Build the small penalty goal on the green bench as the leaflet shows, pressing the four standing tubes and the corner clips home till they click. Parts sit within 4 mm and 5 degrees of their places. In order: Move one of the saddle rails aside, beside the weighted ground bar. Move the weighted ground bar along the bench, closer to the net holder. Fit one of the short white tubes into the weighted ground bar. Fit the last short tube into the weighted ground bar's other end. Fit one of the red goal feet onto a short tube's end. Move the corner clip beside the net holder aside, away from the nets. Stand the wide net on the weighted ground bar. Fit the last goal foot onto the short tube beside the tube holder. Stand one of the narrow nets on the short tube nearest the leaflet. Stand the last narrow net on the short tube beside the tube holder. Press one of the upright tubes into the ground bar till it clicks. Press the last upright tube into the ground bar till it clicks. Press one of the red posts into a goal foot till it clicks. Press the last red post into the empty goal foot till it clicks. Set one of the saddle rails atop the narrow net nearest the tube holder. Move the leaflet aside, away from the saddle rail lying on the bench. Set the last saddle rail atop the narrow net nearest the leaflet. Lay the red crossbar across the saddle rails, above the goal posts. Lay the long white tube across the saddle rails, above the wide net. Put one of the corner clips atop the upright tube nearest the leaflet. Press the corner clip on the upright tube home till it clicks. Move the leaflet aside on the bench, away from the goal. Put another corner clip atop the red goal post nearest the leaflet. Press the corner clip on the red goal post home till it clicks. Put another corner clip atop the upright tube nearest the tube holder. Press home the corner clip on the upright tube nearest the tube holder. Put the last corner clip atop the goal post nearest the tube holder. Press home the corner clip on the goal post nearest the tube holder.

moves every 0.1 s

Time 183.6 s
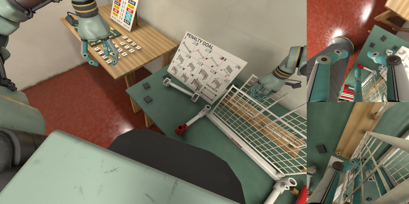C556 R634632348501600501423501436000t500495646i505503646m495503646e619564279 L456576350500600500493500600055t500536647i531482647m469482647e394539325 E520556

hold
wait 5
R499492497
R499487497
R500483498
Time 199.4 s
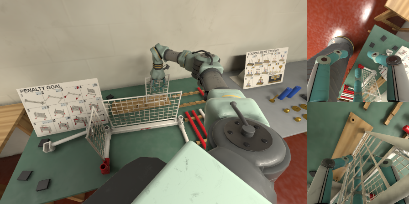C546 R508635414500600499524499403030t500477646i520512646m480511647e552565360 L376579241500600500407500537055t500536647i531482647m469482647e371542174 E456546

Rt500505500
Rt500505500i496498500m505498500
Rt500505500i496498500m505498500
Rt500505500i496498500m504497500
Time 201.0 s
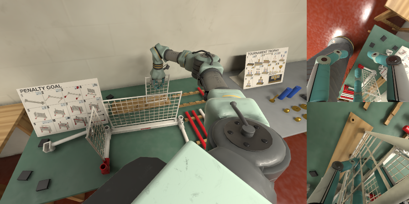C546 R508635413500600499524499403000t500495646i506502645m495502647e552565360 L376579241500600500407500537055t500536647i531482647m469482647e371542174 E456546

hold
Ri477487481
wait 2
R500493498
R501488498
R501483498
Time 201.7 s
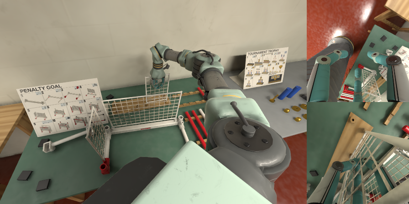C546 R508634413500600500524500403000t500495646i506502645m495502647e553564360 L376579241500600500407500537055t500536647i531482647m469482647e371542174 E456546

R501482498
R500479499
R500479499
R500483499
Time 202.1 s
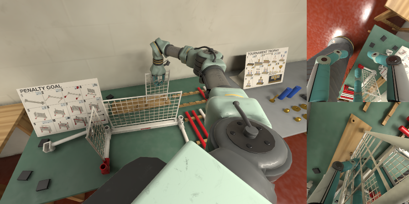C546 R508627413500600500524500403000t500495646i506502645m495502647e554561360 L376579241500600500407500537055t500536647i531482647m469482647e371542174 E456546

hold
hold
hold
R502492492
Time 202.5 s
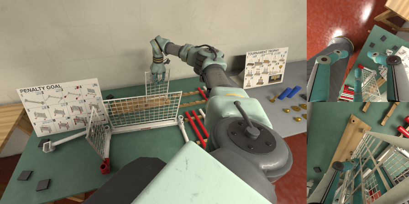C546 R508626413500600499524499403000t500495646i506502645m495502647e554560360 L376579241500600500407500537055t500536647i531482647m469482647e371542174 E456546

R503484485
R506474475
R507467467
R508462463
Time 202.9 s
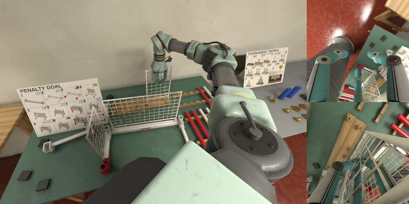C546 R510617405500600500524500403000t500495646i506502645m495503647e562557358 L376579241500600500407500537055t500536647i531482647m469482647e371542174 E456546

R508462463
R507467468
R505475475
R503485485
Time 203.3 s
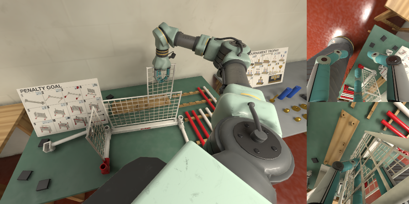C546 R512606395500600500524500403000t500495646i506502645m495503647e570553356 L376579241500600500407500537055t500536647i531482647m469482647e371542174 E456546

hold
hold
hold
B500499499
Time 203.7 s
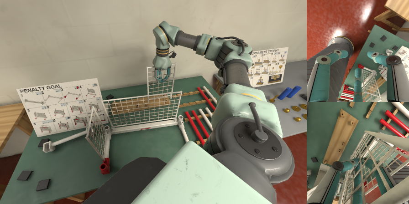C546 R512606394500600500524499403000t500495646i506502645m495503647e571552355 L376579241500600500407500537055t500536647i531482647m469482647e371542174 E456546

B497492490
B491479473
B484465455
B479456443
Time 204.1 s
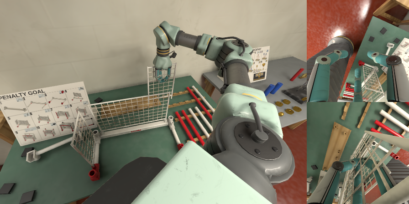C546 R514605394501600500524500403000t500495646i506502645m495503647e570552357 L378580242501600500407501537055t500536647i531482647m469482647e373542172 E456546

B477451438
B478453441
B482461451
B488475467
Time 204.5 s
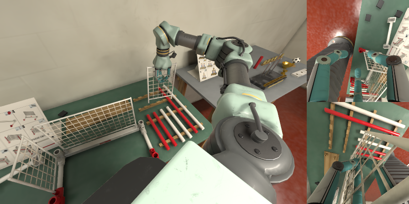C546 R511607393499600499524499403000t500495646i506502645m495503647e565552353 L375578240499600499407499537055t500536647i531482647m469482647e367542169 E456546

B495489484
B498490487
B497479476
B495465460
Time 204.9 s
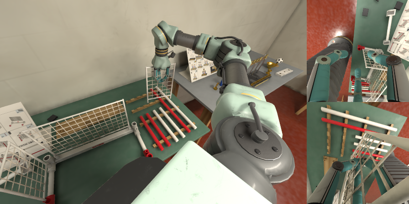C545 R512604394501600500525500403000t500495646i506502645m495503647e574552359 L376581241501600501407501537055t500536647i531482647m469482647e374543177 E456546

R515504508499501501500 B493454448
R515504507 B491449443
B491450444
B493457452
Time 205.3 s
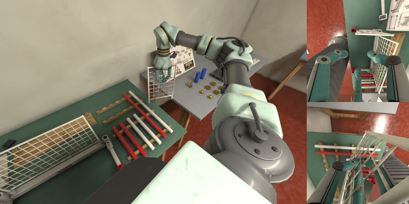C546 R512607393500600499524499403000t500495646i506502645m495503647e565552352 L376578240499600499407499538055t500536647i531482647m469482647e368542168 E456546

B495469465
B498485482
hold
hold
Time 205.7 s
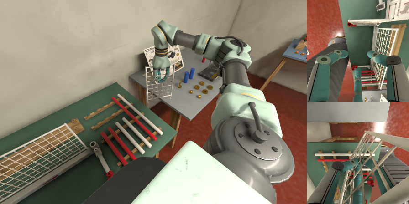C546 R510605393501600500524500403000t500495646i506502645m495503647e569552356 L374579240500600500407500537055t500536647i531482647m469482647e370542173 E456546

hold
hold
hold
hold
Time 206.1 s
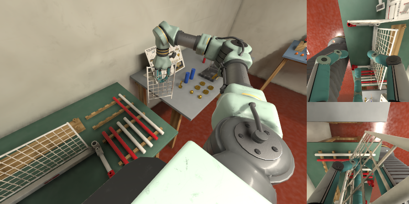C546 R512606394501600499524499403000t500495646i506502645m495503647e571552355 L376579241500600500407500537055t500536647i531482647m469482647e371542174 E456546

hold
hold
hold
hold
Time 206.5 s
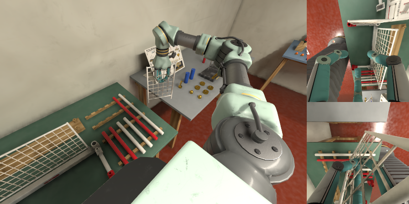C546 R512606394501600499524499403000t500495646i506502645m495503647e571552356 L376579241500600500407500537055t500536647i531482647m469482647e371542174 E456546

hold
R493500489500493500500
R483501477500485500500
R468502461500475500500
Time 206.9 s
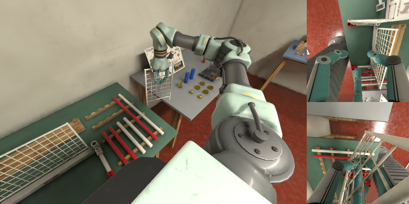C546 R508606389501600499534499406000t500495646i506502645m495503647e570552356 L376579241500600500407500537055t500536647i531482647m469482647e371542174 E456546

R459503450500468501500
R453503442500463501500
R451504440500461501500
R451504439500461500500
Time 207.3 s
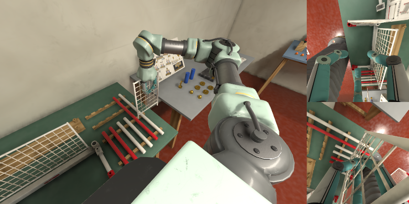C546 R492608370500600500571500430000t500495646i506502645m495503647e563553358 L376579241500600500407500537055t500536647i531482647m469482647e371542174 E456546

R451505439499461500500
R451504439499460500500
R451504439499460501500
R452504440500461501500
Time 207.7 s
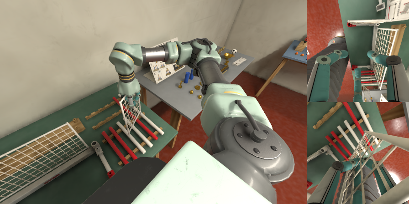C546 R474610349500600500596500472000t500495646i506502645m495503647e546554361 L376579241500600500407500537055t500536647i531482647m469482647e371542174 E456546

R453504441500462501500
R454504443500463501500
R455504444499463501500
R456504446499464501500
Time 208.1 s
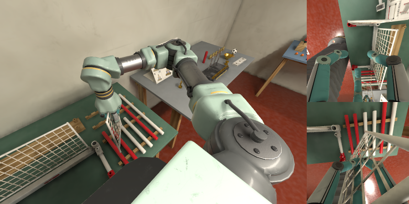C546 R460612331500600500599500512000t500495646i506502645m495503647e523554361 L376579241500600500407500537055t500536647i531482647m469482647e371542174 E456546

R457504447500465501500
R458504447500466501500
R460505450500467501500
R471514463500475501500
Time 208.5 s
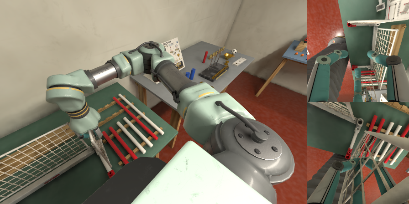C546 R443614311500600500583500556000t500495646i506502645m495503647e501553354 L376579241500600500407500537055t500536647i531482647m469482647e372542174 E456546

R483522478500485501500
R495520491
hold
hold
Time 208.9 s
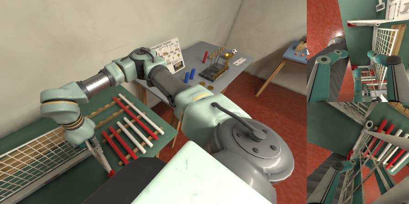C546 R440620307499600500578500563000t500495646i506502645m495503647e495557351 L376579241500600500407500537055t500536647i531482647m469482647e372542175 E456546

hold
hold
hold
hold
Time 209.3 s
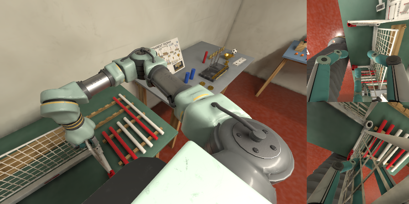C546 R440620307499600500578501563000t500495646i506502645m495503647e495557351 L376579241500600500407500537055t500536647i531482647m469482647e372542175 E456546

R502499501
hold
hold
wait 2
R502500500
